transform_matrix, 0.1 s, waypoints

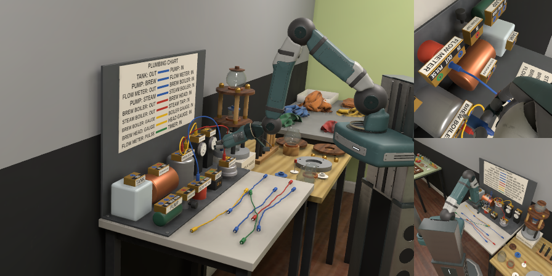R 512 -297 208, 29 -85 -44, 92 38 -13, 1, tips 18 35 106, 18 58 108, 6 46 62. Base. Camera 1060 1523 777, -25 -93 -27, -97 24 6
matrix: -0.274 0.918 0.288 0.512 0.366 0.376 -0.851 -0.297 -0.889 -0.128 -0.439 0.208; gripper: 0.001; thumb: 0.018 0.035 0.106; index: 0.018 0.058 0.108; middle: 0.006 0.046 0.062
base: 0.000 0.000 0.000

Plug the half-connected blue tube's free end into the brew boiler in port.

matrix: -0.187 0.927 0.325 0.580 0.356 0.372 -0.857 -0.327 -0.915 -0.044 -0.400 0.206; gripper: 0.000; thumb: 0.021 0.053 0.095; index: 0.022 0.041 0.096; middle: 0.007 0.045 0.063
